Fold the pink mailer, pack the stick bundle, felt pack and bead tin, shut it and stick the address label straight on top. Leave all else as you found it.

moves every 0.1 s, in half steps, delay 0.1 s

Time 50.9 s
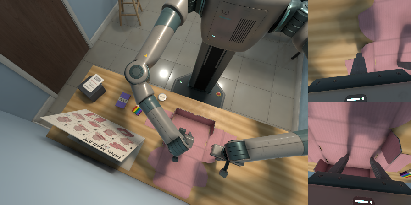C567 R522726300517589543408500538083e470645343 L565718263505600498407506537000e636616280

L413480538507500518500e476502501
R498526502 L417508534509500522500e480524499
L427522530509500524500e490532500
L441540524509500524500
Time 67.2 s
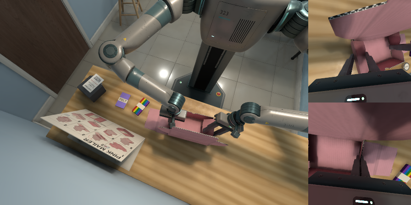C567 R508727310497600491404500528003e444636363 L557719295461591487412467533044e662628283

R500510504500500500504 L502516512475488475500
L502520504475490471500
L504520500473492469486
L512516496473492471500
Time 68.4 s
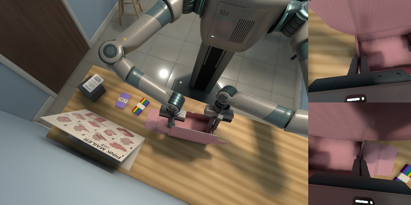C567 R508727310497600491404500528003e444636364 L560722296490590458404502527009e632630280

hold
L500506500
hold
hold
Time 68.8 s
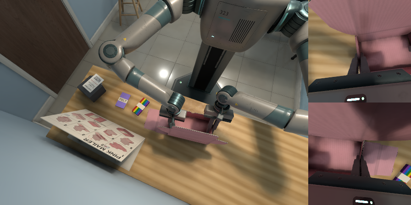C567 R508727310497600491404500528003e444636364 L560722296490590458404502526009e632630280

R500504502500500500529
R500498504e502492496
R502476504 Le490496500
R504448506
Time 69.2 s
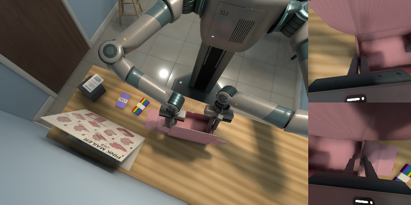C567 R507727311497600492404500528032e443636364 L560722296490590458404502526009e632630280

R504412508
R510390508
R538394491496492494500
R571414472490484488500
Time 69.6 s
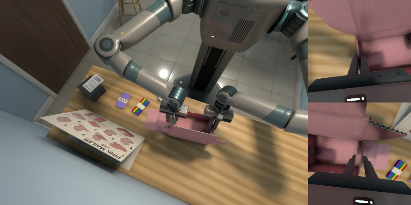C567 R509713311497600491404500528032e442628364 L560722296490590458404502526009e632629280

R599446453487478482500e531488463
R612470441483476480468e537502457
R620484435483476478500
R620490433481476477500
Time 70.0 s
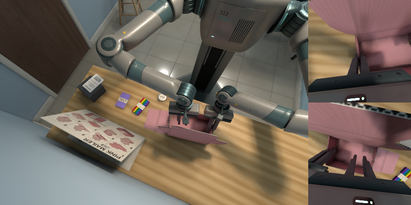C567 R524704304509598484402511515008e446624359 L560722296490590458404502526009e632629280

R622494435483476478500
R620500437481476477500
R622514443481476477500e553548459
R613526449481476479500e551552465
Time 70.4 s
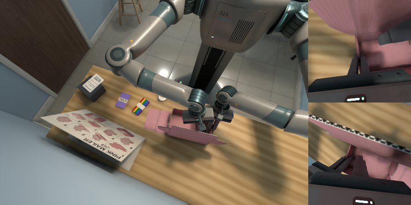C567 R545704293524594477403524500000e455629351 L560722296490590458404502526009e632630280

R581524466486484486500
R544516485
R514504496496498496500
hold
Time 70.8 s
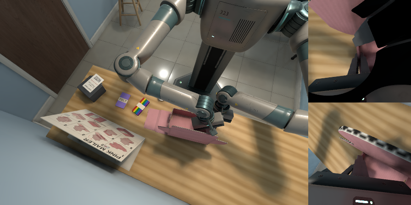C567 R557707287533591473406531489000e462635346 L560722296490590458404501526009e631629280

hold
R500500502
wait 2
R498500504
hold
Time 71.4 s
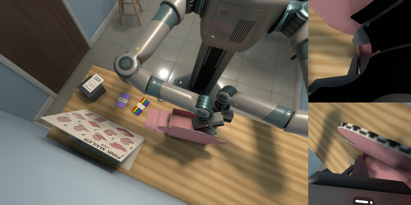C567 R558707287533590472406532489000e461636346 L560722296490590458404501526009e632629280

hold
hold
hold
R500510510500496500500 L502506502500502496506
R497522518500494500500
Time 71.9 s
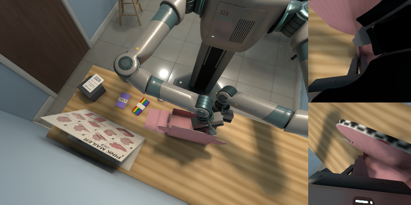C567 R557707287533590472406532489000e461636347 L560722296490590458404501526009e632629280

R497534518500494500500
R498536512 L502506502500500496500
R498544508
R498554508 L502506502500500496506
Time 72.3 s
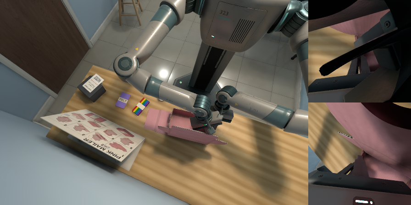C567 R557710289535590472406532486000e460638348 L560722296490590458404502527009e632629280

R500554508 L502502502500500496506
hold
hold
R500500498500500500510 L500500498500500500500
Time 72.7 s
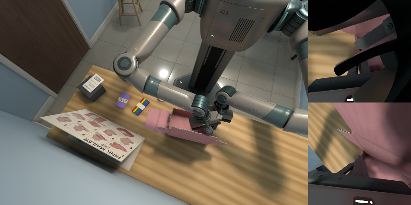C567 R557711289537589471407534486000e459640349 L560723296491590458404503527010e631630280

R500500498500500500505
R510496500500498500497
R508498500500500502497
hold
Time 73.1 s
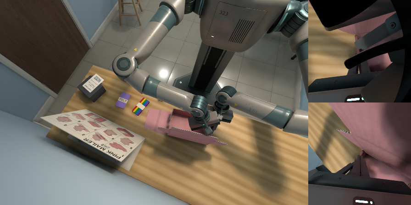C567 R556711288537588471407534486003e459640350 L560723296490590458404502526010e632630280

R504502502500500500505 L502500502
R504500502500500500500 L502500502500500498490
R504494502502500502500
R498484504504502506500
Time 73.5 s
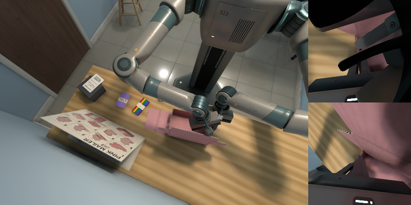C567 R557711288537589472407534486000e459640349 L560723296490590458404502526009e632630280

R470466513508504508500
R431452524510508510500e467450519
R399456535512510510500e447448539
R383472543512512510500e434456554 L500500502500500498510
